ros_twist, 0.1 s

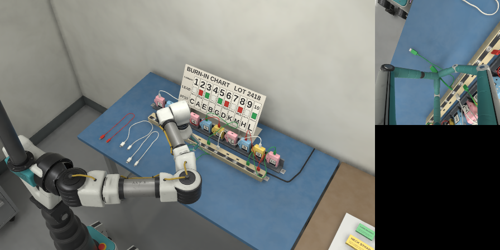R 556 -291 883, 1 -1 -100, 100 -2 1, 0, tips 0 -2 165, 7 3 168, -7 3 168. Base. Camera -272 -955 2300, 52 40 -75, 57 -82 -4

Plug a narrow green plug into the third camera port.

twist: {linear: {x: 0.173, y: 0.147, z: 0.071}, angular: {x: -0.07, y: -0.69, z: 0.10}}
gripper: {position: 0.000}
thumb: {thumb_x: 0.000, thumb_y: 0.000, thumb_z: 0.000}
index: {index_x: 0.000, index_y: 0.000, index_z: 0.000}
middle: {middle_x: 0.000, middle_y: 0.000, middle_z: 0.000}
cmd_vel: {linear: {x: 0.000, y: 0.000}, angular: {z: 0.00}}
